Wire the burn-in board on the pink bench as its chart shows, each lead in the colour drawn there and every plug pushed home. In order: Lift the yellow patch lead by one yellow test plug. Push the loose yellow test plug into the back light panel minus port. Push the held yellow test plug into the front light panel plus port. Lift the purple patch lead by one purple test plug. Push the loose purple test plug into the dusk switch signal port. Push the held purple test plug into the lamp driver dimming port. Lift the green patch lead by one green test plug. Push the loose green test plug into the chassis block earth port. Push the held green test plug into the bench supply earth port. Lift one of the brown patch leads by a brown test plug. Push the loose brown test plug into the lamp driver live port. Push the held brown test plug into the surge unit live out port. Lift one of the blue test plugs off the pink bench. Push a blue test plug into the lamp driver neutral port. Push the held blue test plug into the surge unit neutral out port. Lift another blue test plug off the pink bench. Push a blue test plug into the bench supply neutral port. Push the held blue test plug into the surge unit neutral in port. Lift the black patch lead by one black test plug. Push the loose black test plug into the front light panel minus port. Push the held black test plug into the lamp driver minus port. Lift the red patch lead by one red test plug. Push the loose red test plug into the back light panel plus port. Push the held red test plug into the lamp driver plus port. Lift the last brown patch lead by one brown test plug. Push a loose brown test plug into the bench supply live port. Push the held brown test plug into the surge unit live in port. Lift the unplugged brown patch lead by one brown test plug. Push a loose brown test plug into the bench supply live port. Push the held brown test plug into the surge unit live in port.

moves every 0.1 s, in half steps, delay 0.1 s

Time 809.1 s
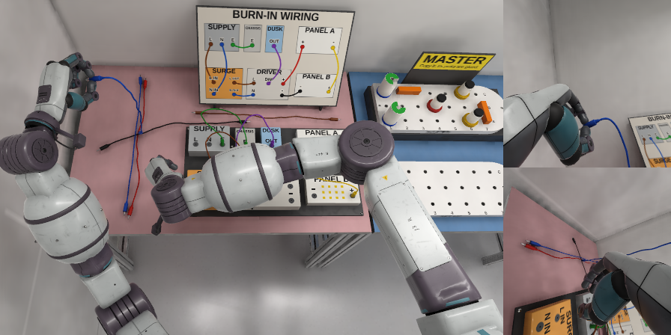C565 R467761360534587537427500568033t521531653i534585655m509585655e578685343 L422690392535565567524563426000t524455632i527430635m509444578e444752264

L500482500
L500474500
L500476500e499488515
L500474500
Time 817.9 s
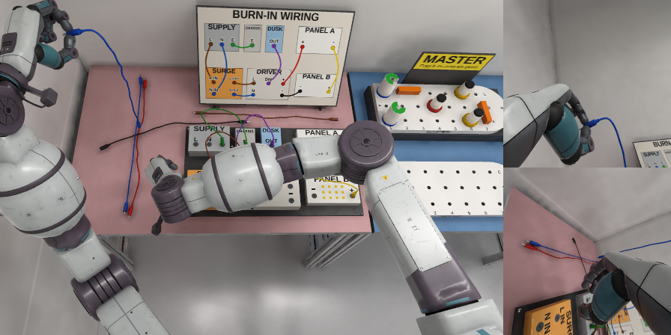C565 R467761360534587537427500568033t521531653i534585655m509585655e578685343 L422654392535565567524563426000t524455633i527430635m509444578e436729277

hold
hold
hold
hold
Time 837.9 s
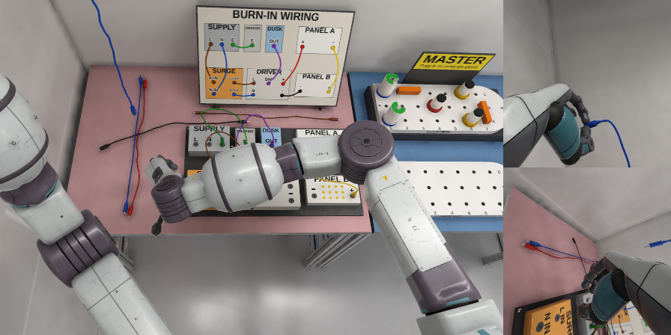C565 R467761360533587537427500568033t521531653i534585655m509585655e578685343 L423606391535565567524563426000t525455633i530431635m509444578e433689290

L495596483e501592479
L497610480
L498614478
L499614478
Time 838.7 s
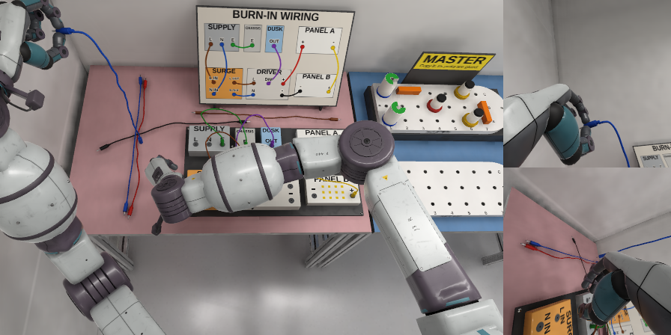C565 R467761360533587537427500568033t521531653i534585655m509585655e578685343 L422648384535565568524563427000t525455633i530431635m509444578e434728276

L501590485t504490496
L500576489
L501566492
L500556494
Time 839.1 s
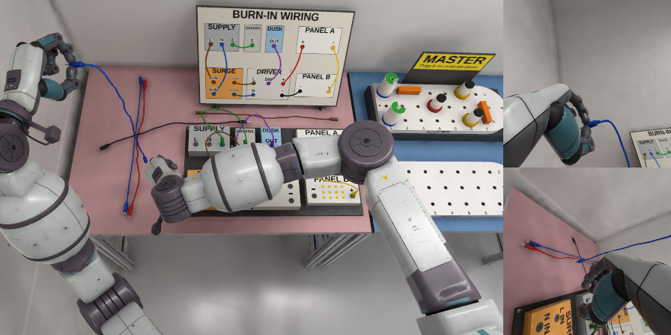C565 R467761360533587537427500568033t521531653i534585655m509585655e578685343 L422667381535565568524563427000t525455633i530431635m509444578e437742267

L500550494
L500546496
L500544496
L500544496
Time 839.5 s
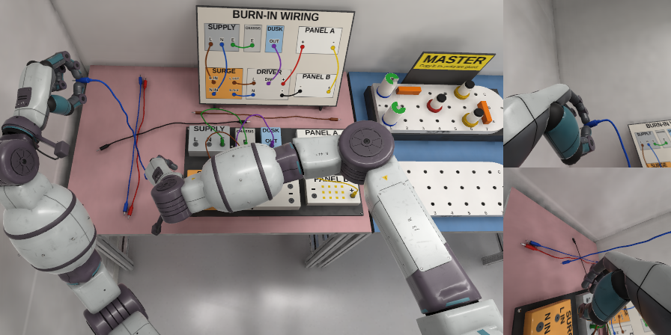C565 R467761360533587537427500568033t521531653i534585655m509585655e578685343 L421677380535565567524563426000t525455633i530431635m509444578e440749262

L502544494e516528485
L510538495
L520532497
L534522500
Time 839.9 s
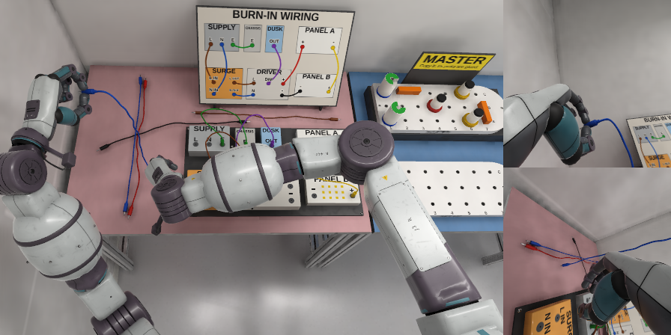C565 R467761360534587537427500568033t521531653i534585655m509585655e578685343 L422686379535565567524563426000t525455633i530431635m509444578e443755259

L545514500
L551506502
L549504501
L544506501
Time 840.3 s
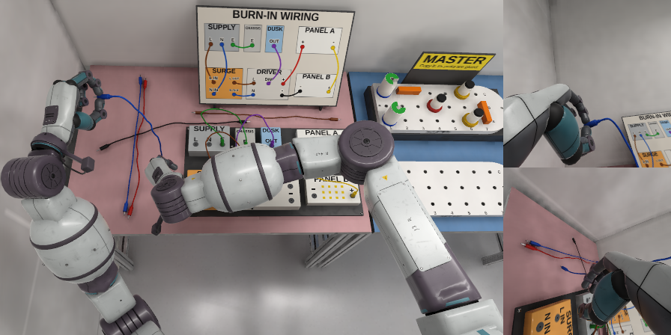C565 R467761360534587537427500568033t521531653i534585655m509585655e578685343 L430689378535565567524563426000t525455633i530431635m509444578e447759257

L536506501
L522502499
hold
L500500500
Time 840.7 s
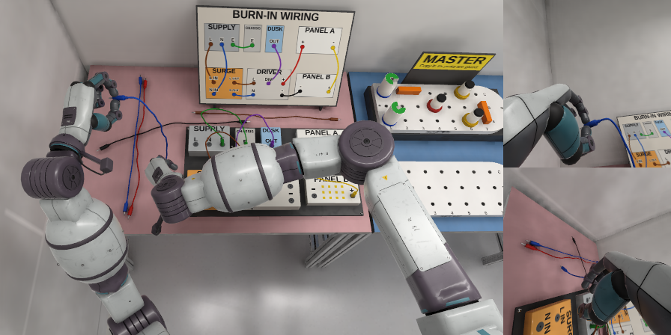C565 R467761360534587537427500568033t521531653i534585655m509585655e578685343 L438690379535565567524563426000t525455633i530431635m509444578e450761257

hold
hold
hold
hold
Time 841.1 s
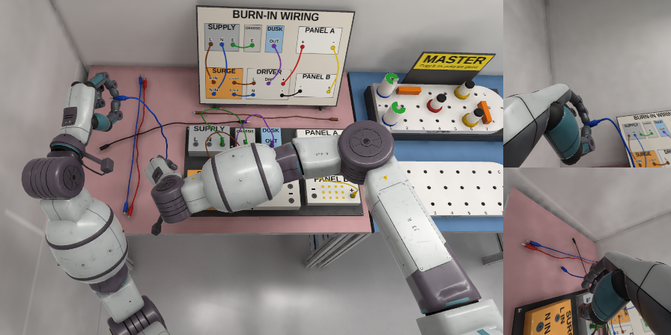C565 R467761360534587537427500568033t521531653i534585655m509585655e578685343 L438690379535565567524563426000t525455633i530431635m509444578e450761257

hold
hold
hold
hold
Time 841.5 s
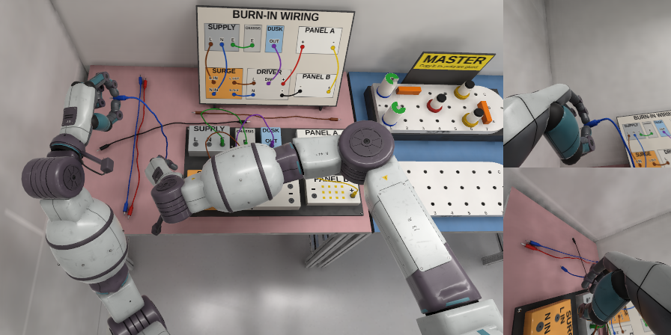C565 R467761360534587537427500568033t521531653i534585655m509585655e578685343 L438690379535565567524563426000t525455633i530431634m509444578e450761257

Lt504490496
hold
hold
hold
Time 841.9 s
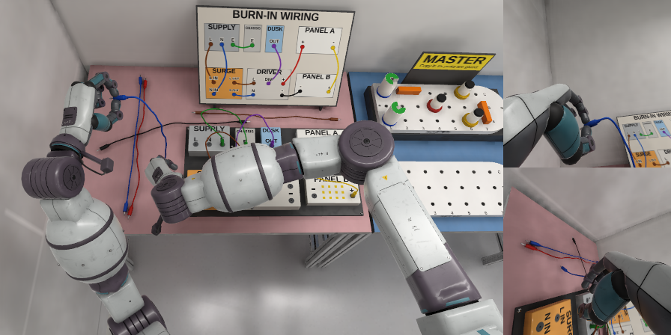C565 R467761360534587537427500568033t521531653i534585655m509585655e578685343 L438690379535565567524563426000t526455633i530431634m509444578e450761257

hold
hold
hold
hold
hold
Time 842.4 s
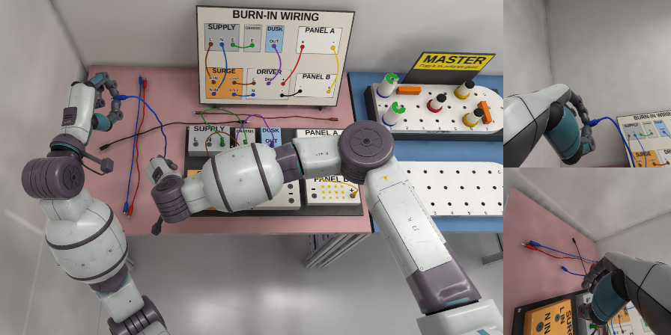C565 R467761360534587537427500568033t521531653i534585655m509585655e578685343 L438690379535565567524563426000t526455633i530431634m509444578e450761257

R486508493500502506500
R470518483501502515500
R449532470503504527500
R433540467506504534500e474554484
R427550479507506543500e479566482
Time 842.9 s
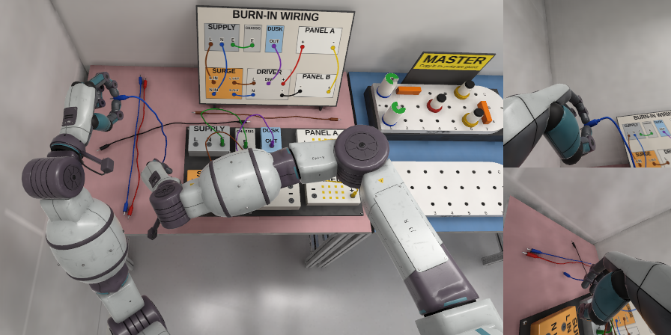C565 R461765357526589537428492569033t521531653i534585655m509585655e576690342 L438690379535565567524563426000t526455633i530431634m509444578e450761257

R432554505507506550500e494574483
R456556543505506549500e517576489
R477554573506506543500e532570495
R494552581505504532500e532558495
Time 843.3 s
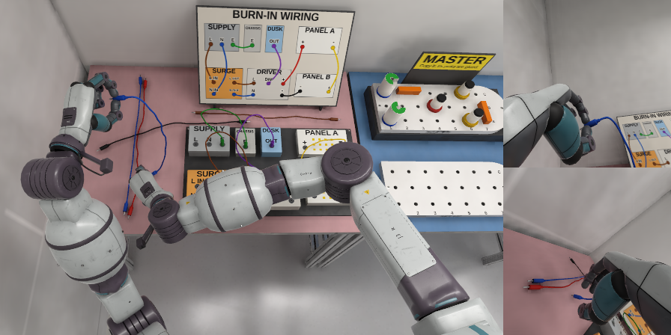C565 R447775357499592540438469572033t521531653i534585655m509585655e574704339 L437690378535565567524563426000t526455633i530431634m509444578e450761257

R497554565505502521500e520548492
R497550548504500512500e510534491
R498550533e502528490
R498542527
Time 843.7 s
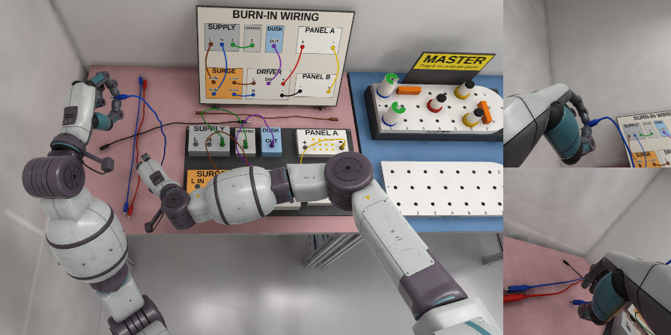C565 R445786371486590542445458572033t521531653i534585655m509585655e578713337 L438690379535565567524563426000t526455633i530431634m509444578e450761258

R501534522
R501522513 Lt503489495i499511493
hold
hold
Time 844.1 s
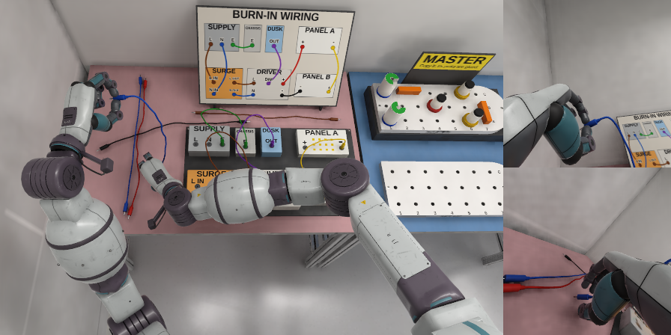C565 R445793375486589542445457572033t521531653i534585655m509585655e577717335 L438690379535565567524563426000t526455633i529431634m509444578e450761257

Li502510495
hold
hold
hold
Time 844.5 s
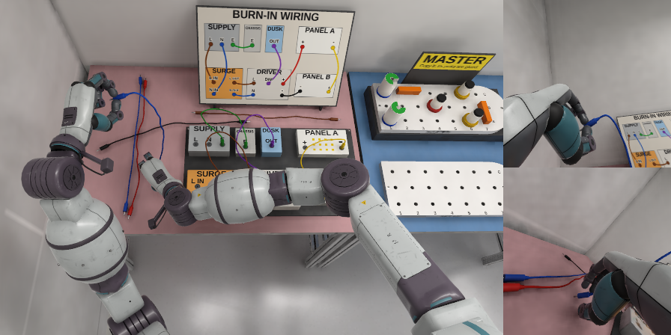C565 R445793375485589543445457572033t521531653i534585655m509585655e577717335 L438690378535565567524563426000t527455633i527431635m509444578e450761257

hold
hold
hold
hold
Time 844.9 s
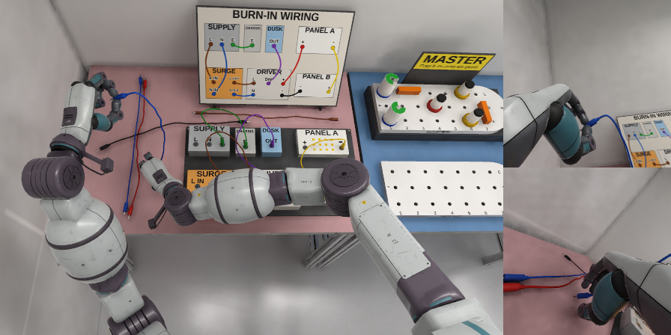C565 R445793375485589543445457572033t521531653i534585655m509585655e577717335 L438690379535565567524563426000t527455633i527431635m509444578e450761257

R497502503
R494504504t500503500i500496500m500497500
Rt500507500i500493500m500494500
Ri500493500m500494500
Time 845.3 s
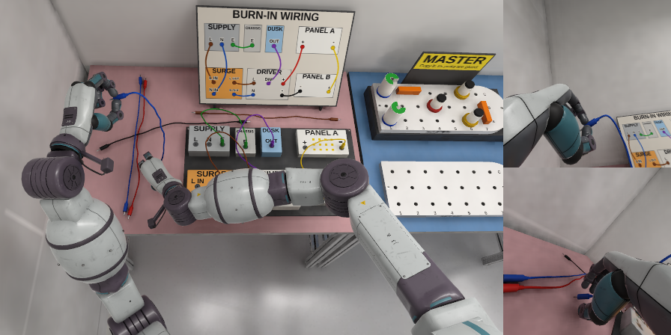C565 R445793376485589543445457572031t521532653i534584655m509584655e576718335 L438690379535565567524563426000t527455633i527431635m509444578e450761257

Rt500505500i500493500m500494500
Rt500505500i500493500m500494500
R500500500t500505499i500492499m500494499 Lt501490496i502511494
Rt500505499i500492499m500494499
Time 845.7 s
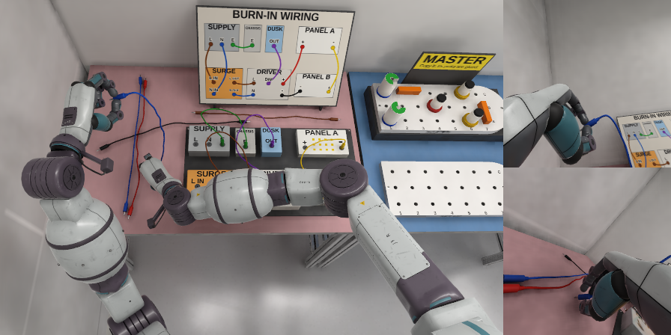C565 R444794376485589543445457572015t521539654i534574655m509576655e576718335 L438690379535565567524563426000t527455633i527431635m509444578e450761257

Rt500504500i500493500m500494500
Rm500495500
Rt500500499i499499500m500500499
Rt501504498i499499498m500499498
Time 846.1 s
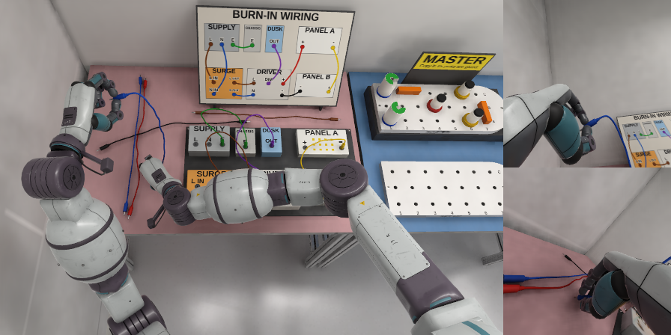C565 R444793376485589543445457572005t521543654i534566656m509570655e576718335 L438690379535565567524563426000t527455633i527431635m509444578e450761257

Rt501508497i499497498m500498498
Rt501509498i499496498m500497499
hold
Rm499496499
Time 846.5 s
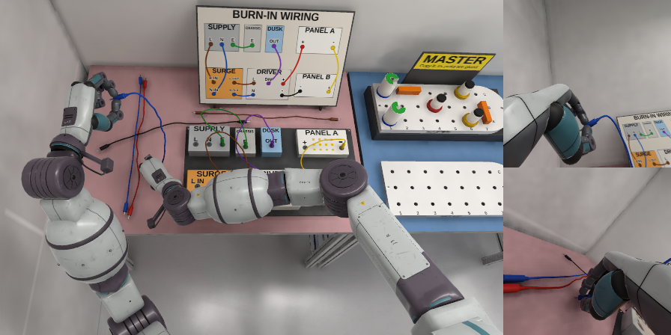C565 R444794376485589543445457572004t522544652i534566654m509570654e576718335 L438690379535565567524563426000t527455633i527431635m509444578e450761257

Ri499496499
Ri499495499m499495498
R500498500 Lt500490495i502511493
R500482500500498496500t501508498m500495498
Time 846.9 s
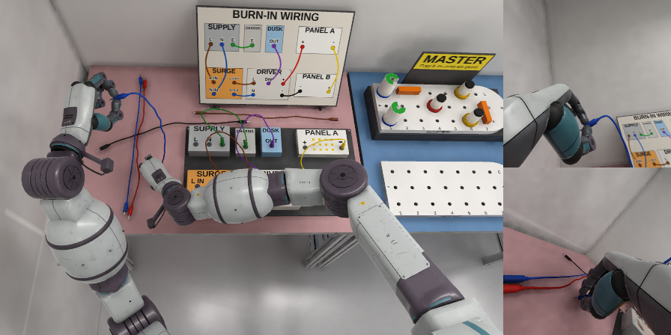C565 R444793376485589543445457572003t522545653i534566655m508570654e576718335 L438690379535565567524563426000t527455633i527431635m509444578e450761257

R500458500500496494500e500464513
R503424499502494488500e502436522
R513402494502492482500t499506498e509418527
R539398482502490477500t499505499i500499500e528410534
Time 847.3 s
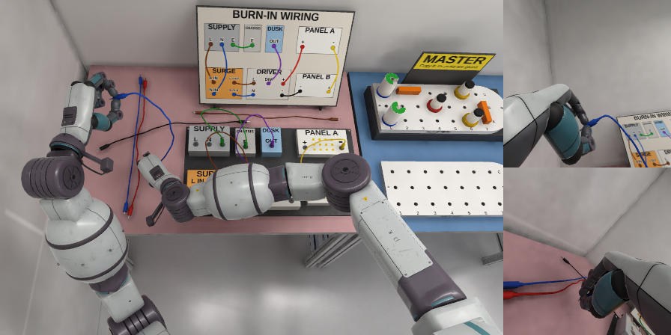C565 R445785376488589543442459570000t522546652i533563654m509569654e577711337 L438690379535565567524563426000t526455633i527431635m509444578e450761257

R567404474503490474500t499506498e551406536 L503500497
R597430463503490474500t499507498i500498499m500495498e570418535 L516506487502498501500
R614452457503490475500e583432531 L533512474506494500500
R622468453501490475500t499508498m500494498e587442524 L555526456511490500500e560562460
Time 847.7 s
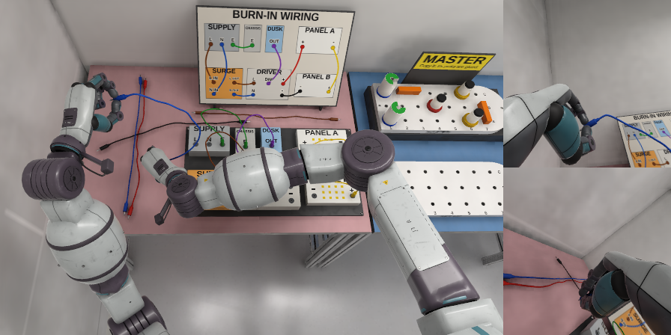C565 R457767371499589545431467564000t522546653i533563654m509569654e586693344 L438690378535565568524563427000t526455633i527431635m509444578e450762257

R624472454501490475500e587444519 L575538442515486501500e587580445
R624474454503490475500e585444512 L588552435519484501500
R626478453502492477500e582448509 L596568435519482501500e594590385
R624476452502492477500e581446505 L599580445521482501500e574578357
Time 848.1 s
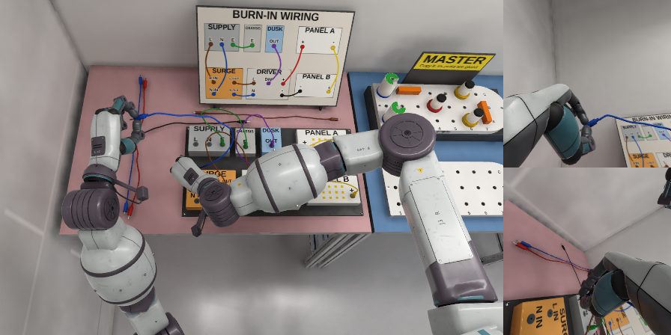C565 R482761362510587548422477558000t522547653i534563654m509569655e604683348 L451697367528558577531570436000t526455633i527431635m509444578e466777246

R622478453501492475500e578448501 L596588454521482501500e563562348
R617488456501492475500e573458497 L585588467519484501500e561546365
R609504464502494477500e568472495 L573582480517486500500t499490496e554530390
R589532478502496484500e553494496 L554564492513490500500e539518423
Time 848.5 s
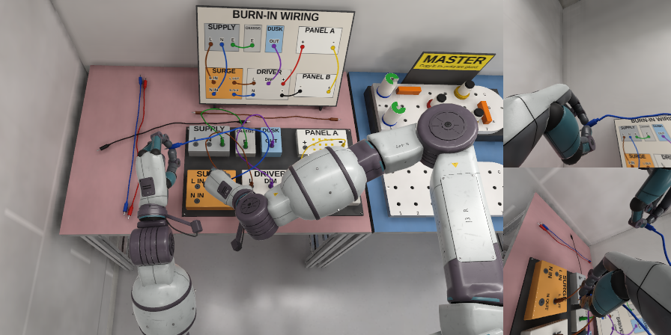C565 R507756352519584551416488552000t522547653i534563654m509569655e621673349 L469713358517546587538578451000t526455633i527431635m509444578e481791218

R567556491500496487500e536516496 L535546498508494501500e527510450
R540574500499498491500e520534499 L516524502e511504476
R521572506t497504498i500501500m499495497e507540498 L504510501501500498500
R511562506e500536500
